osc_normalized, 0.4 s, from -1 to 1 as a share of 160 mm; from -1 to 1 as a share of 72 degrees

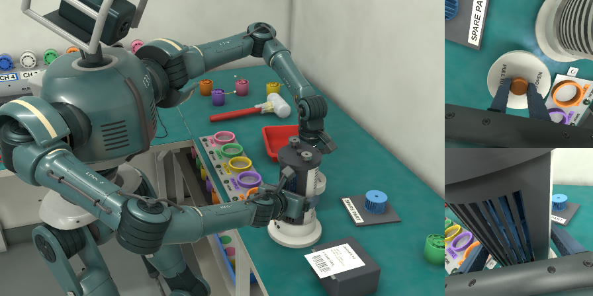R 440 235 124, 2 94 -35, 100 -2 0, 93. L 406 375 91, 0 0 -100, -66 -75 0, 29. Base. Camera 851 -704 871, -48 71 -52, 83 55 -2

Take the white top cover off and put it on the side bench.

[0.000, 0.000, 0.000, 0.000, 0.000, 0.000, 0.03, -0.018, 0.004, -0.267, 0.000, 0.000, 0.000, 1.00, 0.000, 0.000, 0.000]
